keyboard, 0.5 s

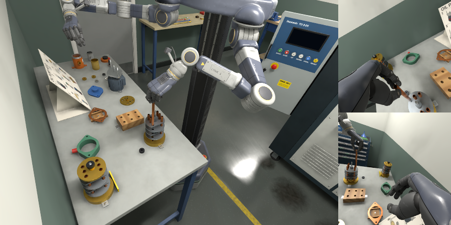R -425 402 970, 36 91 -22, 6 -26 -96, 16, tips 14 31 125, 24 62 126, 6 62 125, -10 40 66, -21 39 59. L -29 490 642, -14 98 17, 83 2 56, 4, tips 15 -35 124, 24 -54 126, 6 -56 125, -9 -41 60, -21 -40 54. Base. Camera 1613, 5 66 75, 100 -8 0

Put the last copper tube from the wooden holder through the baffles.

L> d1 f12 x4 thumb -2 0 0 ring -1 -1 -1
